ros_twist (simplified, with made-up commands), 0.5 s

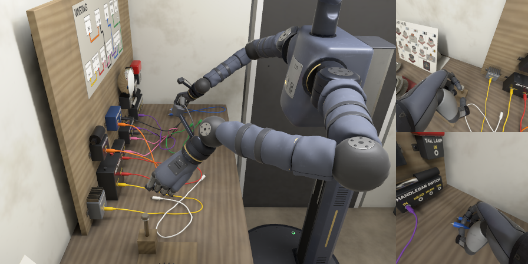R 556 -446 48, 48 19 -86, 31 -95 -3, 1, tips 18 35 106, 19 56 108, 7 45 62, -10 43 55, -22 42 51. L 521 339 231, 26 -47 -85, -69 -70 17, 10, tips 17 -29 106, 17 -65 108, 7 -43 74, -10 -40 66, -21 -39 59. Base. Camera 417 1005 781, 1 -86 -51, -100 -2 1

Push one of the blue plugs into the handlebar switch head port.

right_twist: {linear: {x: 0.110, y: 0.008, z: 0.051}, angular: {x: 0.56, y: 0.12, z: -0.43}}
right_gripper: {position: 0.000}
right_thumb: {thumb_x: 0.000, thumb_y: 0.004, thumb_z: -0.002}
right_index: {index_x: 0.000, index_y: -0.002, index_z: -0.003}
right_middle: {middle_x: 0.000, middle_y: 0.000, middle_z: 0.000}
right_ring: {ring_x: 0.000, ring_y: 0.000, ring_z: 0.000}
right_little: {little_x: 0.000, little_y: 0.000, little_z: 0.000}
left_twist: {linear: {x: 0.000, y: 0.000, z: 0.000}, angular: {x: 0.00, y: 0.00, z: 0.00}}
left_gripper: {position: 0.011}
left_thumb: {thumb_x: 0.000, thumb_y: 0.000, thumb_z: 0.000}
left_index: {index_x: 0.000, index_y: 0.000, index_z: 0.000}
left_middle: {middle_x: 0.000, middle_y: 0.000, middle_z: 0.000}
left_ring: {ring_x: 0.000, ring_y: 0.000, ring_z: 0.000}
left_little: {little_x: 0.000, little_y: 0.000, little_z: 0.000}
cmd_vel: {linear: {x: 0.000, y: 0.000}, angular: {z: 0.000}}
